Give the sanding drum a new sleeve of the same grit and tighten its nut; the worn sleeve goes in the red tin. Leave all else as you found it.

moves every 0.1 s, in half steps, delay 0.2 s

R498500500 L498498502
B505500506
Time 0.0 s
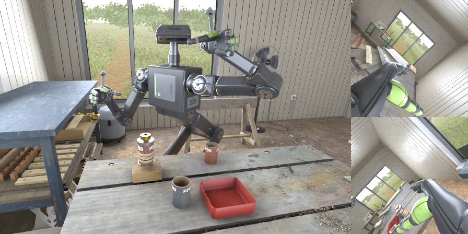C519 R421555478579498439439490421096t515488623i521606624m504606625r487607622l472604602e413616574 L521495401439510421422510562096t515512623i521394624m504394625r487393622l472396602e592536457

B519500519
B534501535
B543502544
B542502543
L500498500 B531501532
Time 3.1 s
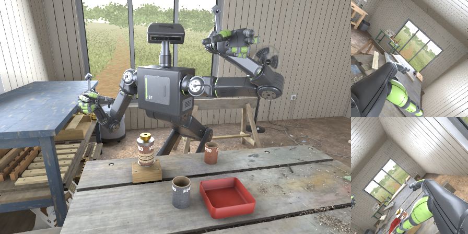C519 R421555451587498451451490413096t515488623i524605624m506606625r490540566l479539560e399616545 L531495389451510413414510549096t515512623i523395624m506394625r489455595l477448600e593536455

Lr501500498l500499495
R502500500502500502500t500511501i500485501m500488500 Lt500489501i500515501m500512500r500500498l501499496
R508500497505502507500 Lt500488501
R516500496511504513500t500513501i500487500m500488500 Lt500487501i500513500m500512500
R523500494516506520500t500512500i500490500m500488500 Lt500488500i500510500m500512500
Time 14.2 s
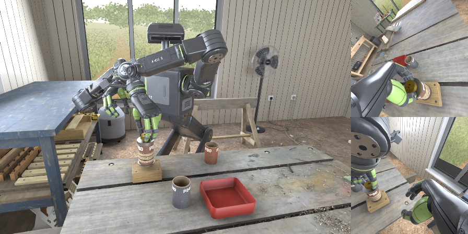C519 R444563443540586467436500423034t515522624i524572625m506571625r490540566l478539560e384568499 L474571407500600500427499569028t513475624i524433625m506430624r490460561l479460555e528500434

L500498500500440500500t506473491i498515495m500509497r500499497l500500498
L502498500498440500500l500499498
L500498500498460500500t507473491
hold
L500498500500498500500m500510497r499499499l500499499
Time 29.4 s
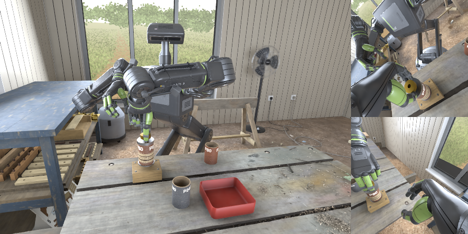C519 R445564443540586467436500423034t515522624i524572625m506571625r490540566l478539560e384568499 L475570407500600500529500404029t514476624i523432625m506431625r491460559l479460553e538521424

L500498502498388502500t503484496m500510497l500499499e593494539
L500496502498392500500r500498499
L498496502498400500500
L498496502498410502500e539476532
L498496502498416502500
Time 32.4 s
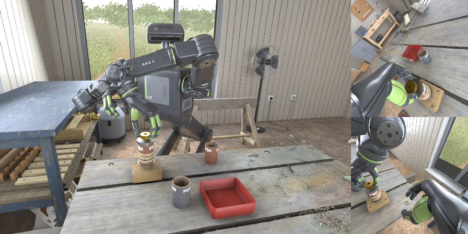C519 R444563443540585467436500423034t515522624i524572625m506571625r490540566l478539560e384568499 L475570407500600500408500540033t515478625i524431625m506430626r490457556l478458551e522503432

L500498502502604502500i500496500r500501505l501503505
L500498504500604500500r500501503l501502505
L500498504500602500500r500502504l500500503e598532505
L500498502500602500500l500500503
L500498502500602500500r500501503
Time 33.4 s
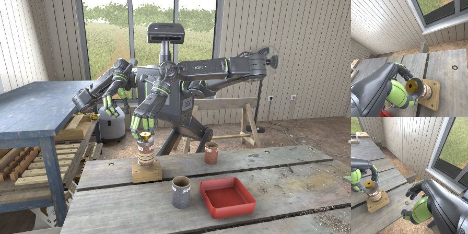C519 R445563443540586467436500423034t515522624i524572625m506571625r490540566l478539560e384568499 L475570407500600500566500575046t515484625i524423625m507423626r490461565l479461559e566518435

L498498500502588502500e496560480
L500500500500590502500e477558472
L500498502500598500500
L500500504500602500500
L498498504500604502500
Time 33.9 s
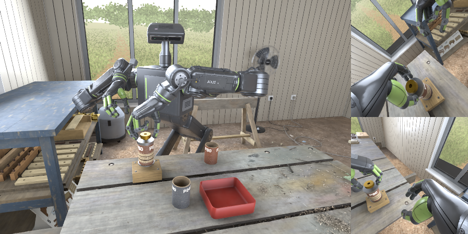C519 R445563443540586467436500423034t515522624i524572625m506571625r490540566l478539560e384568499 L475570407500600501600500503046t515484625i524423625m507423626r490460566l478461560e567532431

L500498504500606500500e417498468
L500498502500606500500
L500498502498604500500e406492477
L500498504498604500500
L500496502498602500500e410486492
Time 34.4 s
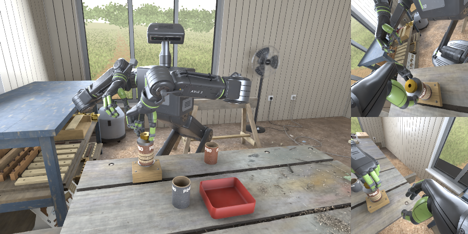C519 R445564443540586467436500423034t515522624i524572625m506571625r490540566l478539560e384568499 L475570407500600501559501419046t515484625i524423625m507423626r490460566l478461560e547534422

L500498502500588498500e425460503
L500498502498574498500e438428514
L500496502498568500500e443416525
L502496502498566500500e445422529
L502496500498562500500e453444526
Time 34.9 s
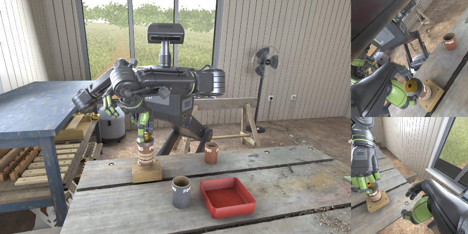C519 R444563443540586467436500423034t515522624i524572625m506571625r490540566l478539560e384567499 L474570407500600501478501403046t515484625i524423625m507423626r490460566l478461560e527526422

L502496500500540500500
hold
hold
hold
Lt500495500i500505500m500506500
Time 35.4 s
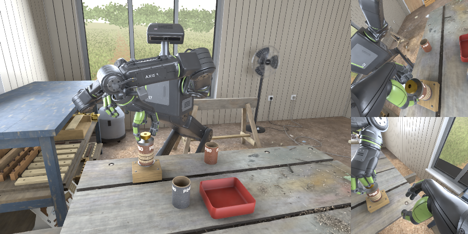C519 R444563443540585467436500423034t515522624i524572625m506571625r490540566l478539560e384568499 L475570407500600501440500420046t515484625i524423625m507423626r490460566l478461560e518514426

L498500504
L498500502t500495500i500505500m500506500
Lt500495500i500505500m500506500
Lt500495500i500505500m500506500
Lt500495500i500505500m500501499
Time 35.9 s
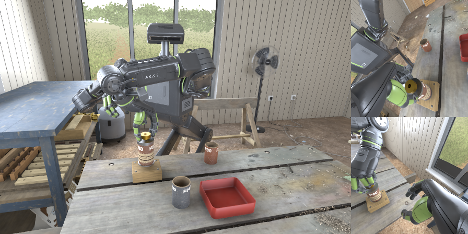C519 R445563443540585467436500423034t515522624i524572625m506571625r490540566l478539560e384568499 L475570407500600501440500420036t515480625i524428625m507429626r490460566l478461560e518514426

Lt500500499i500505500
Lt501494498i500502499m500505498l500500499
Lt501489498i499504499m499509498r500500497l501500497
Lt501487497i499505498m499510497
L500498502498494500500m500508498r500500497
L502498502498456500500t501489498r500500497l501500498
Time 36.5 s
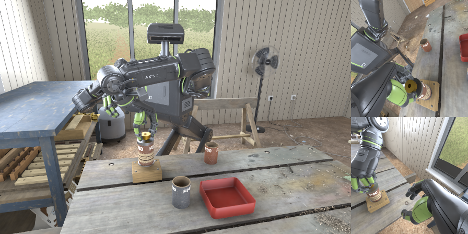C519 R445563443540585467436500423034t515522624i524572625m506571625r490540566l478539560e384568499 L475570407500600501440500420029t515475624i524432625m506431626r490460564l479461558e518515426

L504496502500414500500l500500498
L504498502500392500500r500500497l500500498e574528485
L504498502500388500500t502487497i499506499m499509497r500500497l500500498e595532489
L502498502500390500500t502485497m499510497l500499498e601534495
L502498504500390500500t503484496i499507499m499511497r499499497l500499498e608534506
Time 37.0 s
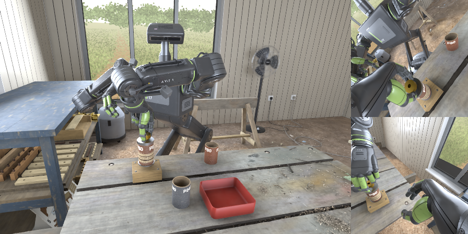C519 R444563443540585467436500423034t515522624i524572625m506571625r490540566l478539560e384568499 L475570407500600500498500400029t514475624i524432625m507431626r491460560l479460555e527517424

L500498504498388500500i499507498l500499498
L500496504498388500500l500499498
L500496504498390500500r500499499
L500496502498392500500e579488539
L498496502498400502500
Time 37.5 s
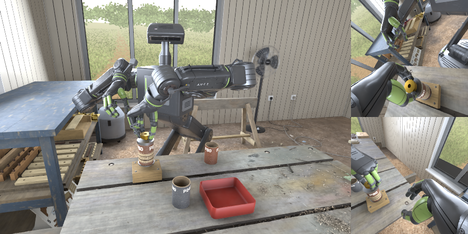C519 R445563443540585467436500423034t515522624i524572625m506571625r490540566l478539560e384568499 L475570408501600500585500447028t514475624i524432625m506431626r490459557l478459552e554523427

L498496502498410502500i499508498r500498499e541474534
L498496502498416500500t501487497i499506499m500509497
L498496504498420500500t501488497m501508497
L498496504500422500500t501489498i499505499m501507498e499470514
L498496502500422500500e488488499
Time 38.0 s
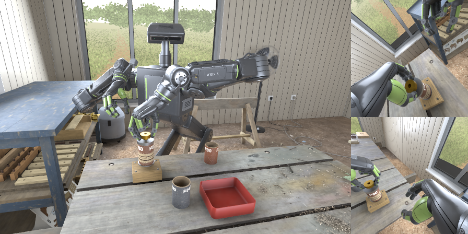C519 R445563443540586467436500423034t515522624i524572625m506571625r490540566l478539560e384568499 L474570408500600500595500531028t515475624i524432625m506432626r490457556l478459551e568518436

L498496502500418500500t501487497i499506499m500508497e475500484
L498496502500414500500i499505499e462504474
L496494502500406500500t502486496i499506498m499509497e438488472
L496494502500396500500t502487497i499505499m499508498
L498496500498390500500t502485496i499505498m500508497
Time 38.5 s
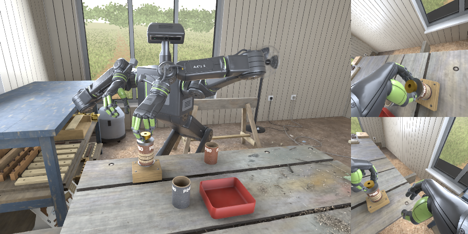C519 R445563443540586467436500423034t515522624i524572625m506571625r490540566l478539560e384568499 L474570407500600501548499588028t514476624i524433625m507431626r490457556l478459551e564515435

L498494500498388500500t503484496i498506499m500509497e390452494
L498494500500388498500t503483495i498506498
L500496500500388498500e395468504
L500496498500388500500
L502494500500390500500e419496503
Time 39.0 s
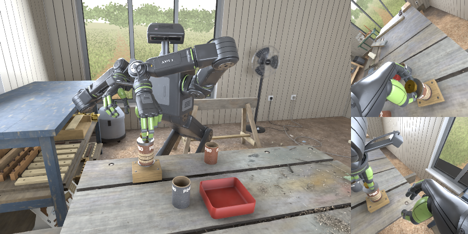C519 R444563443540586467436500423034t515522624i524572625m506571625r490540566l478539560e384568499 L474570407500600500451500587028t514476624i523433625m506432626r490457556l478459551e538505431

L502496500500404500500
L502496500500424500500
L500494500500454500500
hold
hold
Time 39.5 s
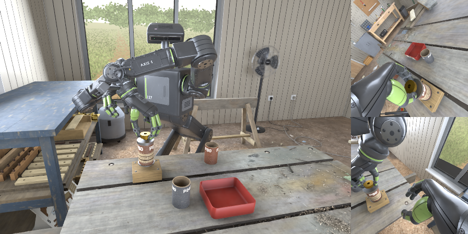C519 R444563443540586467436500423034t515522624i524572625m506571625r490540566l478539560e384568499 L474570407500600500402500521028t514476624i523433625m506432626r490457556l478459551e520505431

L500496502502504502500t503486497i500505499m500508497
L502496504502514502500t501495499i500502500m500503499
L500494504500532500500t500501500i500499500m500499500
L500494502500552500500t499503500i499497500m500497500
L500496502502576502500t499504500i499495500m500495500e544486506
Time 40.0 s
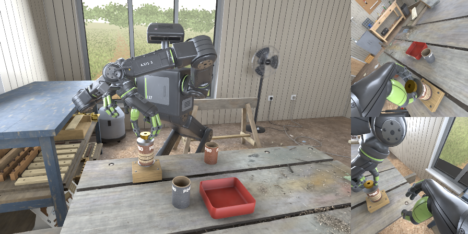C519 R444563443540585467436500423034t515522624i524572625m506571625r490540566l478539560e384568499 L475570407500600500403500526029t515476624i524432625m506431626r490457556l478459551e519505431

L500498502502594500500t499508500i500492500m500491499r500501502l501502502
L500498504500602500500t500506500m500493499r500502506l500502505
L500498504500602502500t501503500i501496500m500497499r500502504l500502505e588510502
L500498502500602500500r500503504
L502498502500604500500r500502503
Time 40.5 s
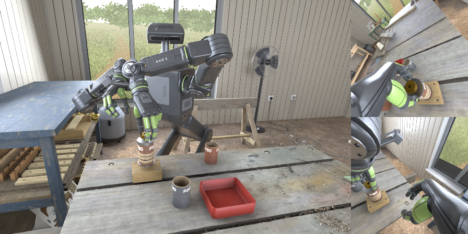C519 R444563443540585467436500423034t515522624i524572625m506571625r490540566l478539560e384568499 L474570407500600500451500587046t514484624i523424625m506422625r490459560l478461554e533503432

L502498502500604500500r500501503l501500502e604546508
L502498502500602500500r500500502
L500498504500598500500r500500502
L500498502502596500500r500500502l500500502
L500498502502590500500e545544508
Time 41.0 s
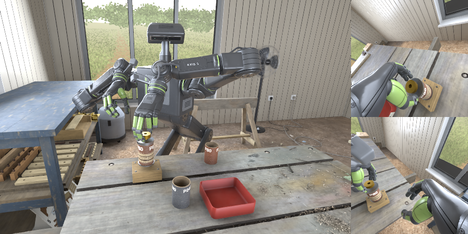C519 R445563443540586467436500423034t515522624i524572625m506571625r490540566l478539560e384568499 L475570407500600500543500590046t515484624i524423625m506423625r490461564l479461558e559513434

L500498502500586502500r500499501
L500498502500584502500e513542493
L500500500500586500500e498552482
L500500500500590500500e479558472
L500500502500598500500
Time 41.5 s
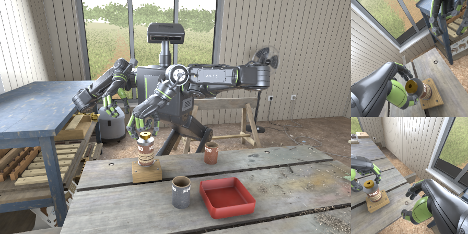C519 R445563443540586467436500423034t515522624i524572625m506571625r490540566l478539560e384568499 L474570407500600500596500529046t515484624i524423625m506423625r490460566l479461560e569525434

L500500502500602500500
L498498504500604500500
L500498504500604500500
L500498502500604502500
L500498502500604500500e406490477
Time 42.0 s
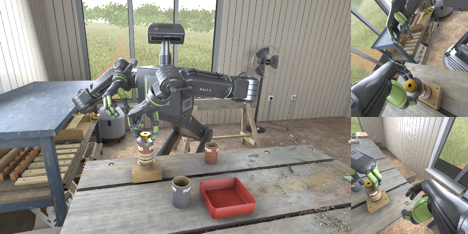C519 R445563443540586467436500423034t515522624i524572625m506571625r490540566l478539560e384568499 L475570407500600500581500441046t515484624i524423625m506423625r490460566l479461560e557534426

L500498502500606500500
L500496502498602500500e407484489
L500498504498588498500e427460503
L500496504498576498500e436428514
L500496502498570500500e441414525
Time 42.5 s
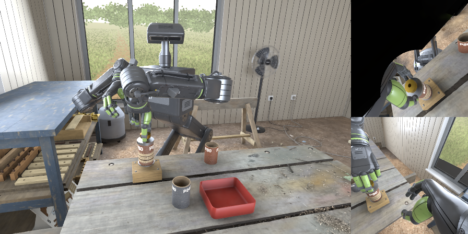C519 R444564443540586467436500423034t515522624i524572625m506571625r490540566l478539560e384568499 L475570407499600501499501400046t515484624i524423625m506423625r490460566l479461560e533533420

L502496500498566500500e445422529
L502496500500562500500e453442528
L502498500500542500500
hold
hold
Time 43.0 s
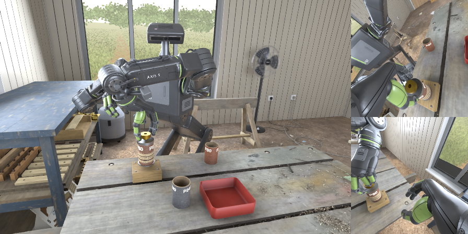C519 R444563443540585467436500423034t515522624i524572625m506571625r490540566l478539560e384568499 L475569407500600501442500418046t515484624i524423625m506423625r490460566l479461560e519514426

L500498502
Lt500495500i500504500m500504500
Li500505500
Lt500495500m500504500
Lt500496500i500504500m500504500
Lt500496500i500504500m500504500
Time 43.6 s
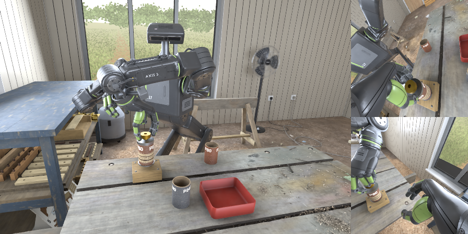C519 R444563443540585467436500423034t515522624i524572625m506571625r490540566l478539560e384568499 L475570407500600500440500420040t515481624i524426625m506426625r490460566l479461560e518514427

Li500504500m500504500
Lt500501500i500504500m500504500
Lt500499500i500501500m501500500
Lt501491498i499503499m500502499r500500499l500500499
L498500502t501484496i499505498m500505498r500500497l501500497
L498500502500496500500t501482496i499507498m499507498
L502498502500460500500i499508498m500508498r500500497l501499497
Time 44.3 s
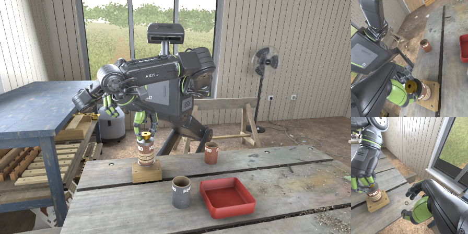C519 R445563443540585467436500423034t515522624i524572625m506571625r490540566l478539560e384568499 L475570407500600500440500420031t515477624i524431625m506430625r490460566l479461559e518514427

L504498502498416500500r500500497l501500497e549522487
L504498504498394500500l500500498
L502498504500392500500t502485496r500500497l500500498e587532488
L502498504500390500500e601536493
L500498504500388500500t503484496r499499497l500499498e608534504
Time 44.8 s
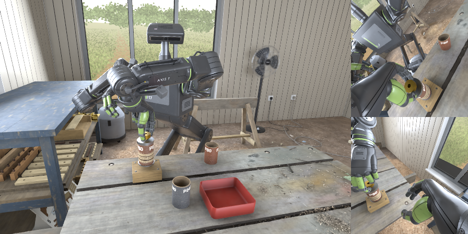C519 R444564443540585467436500423034t515522624i524572625m506571625r490540566l478539560e384568499 L475570407500600500486500401029t514475624i524432625m506430625r491460561l479461555e527517425

L500498504498388500500
L500498504498390500500
L498498504498390500500r500499499l500499499e591494537
L498498502498390500500
L498496502498400502500e561480540
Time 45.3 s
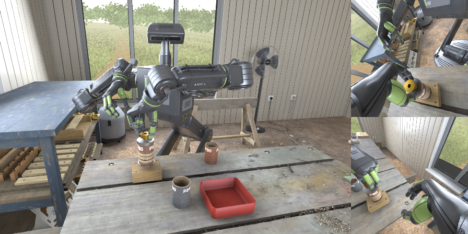C519 R445563443540586467436500423034t515522624i524572625m506571625r490540566l478539560e384568499 L475570408501600500578500437029t515475624i524432625m506431625r490459558l479460552e554523427

L498496502498410502500r500499499l500499499
L498496502500416500500
L498496502500420500500
L498496502500422500500e499466516
L498496502500422500500e488482501
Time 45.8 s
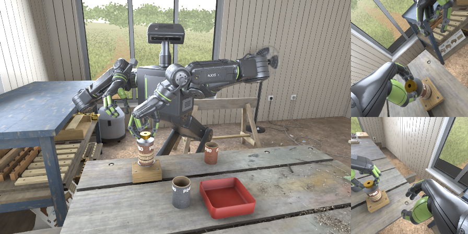C519 R445563443540586467436500423034t515522624i524572625m506571625r490540566l478539560e384568499 L474570408500600500598500522029t516475624i524432625m506431625r490458556l478458551e568518437

L498496502498418500500e477494488
L496496500498414500500e462502476
L496496500500406500500e440490472
L496496500500396500500
L496496498500390500500
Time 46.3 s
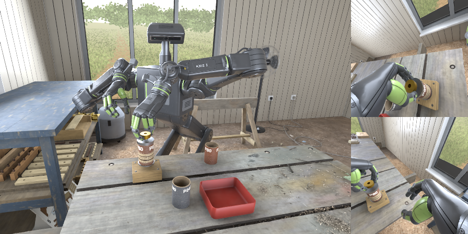C519 R445564443540586467436500423034t515522624i524572625m506571625r490540566l478539560e384568499 L474570408500600500556500583029t515475624i524432625m506431625r490458556l478458551e564514436

L498496498500388500500e390454494
L500496498500388498500
L500496498500388498500e396474500
L500496498500390498500e403480505
L502496498500390498500
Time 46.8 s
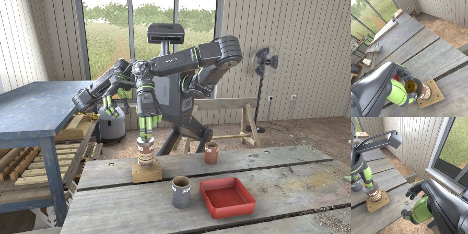C519 R444563443540586467436500423034t515522624i524572625m506571625r490540566l478539560e384568499 L474570407499600500461499592029t515476624i524433625m506431625r490458556l478458551e538504432

L502496500500402498500
L502496500500422500500e456508500
L502496500500452500500
L502496502500480500500
hold
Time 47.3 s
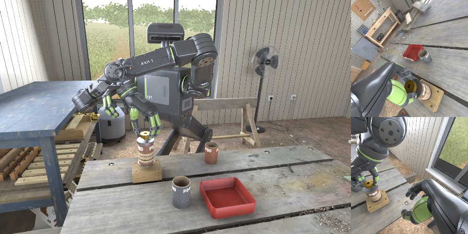C519 R444564443540586467436500423034t515522624i524572625m506571625r490540566l478539560e384568499 L474569407500600500404500527029t514476624i524433625m506431625r490458556l478458551e519503432

hold
L502496502500504500500t502490498i499504499m500505498r500499500
L502498504500514500500t500498500i500501500m500501500r500499500
L502498504500532500500t500502500i500498500m500498500r500501500
L502496504500552500500t499503500i500496500m500496500r500501500
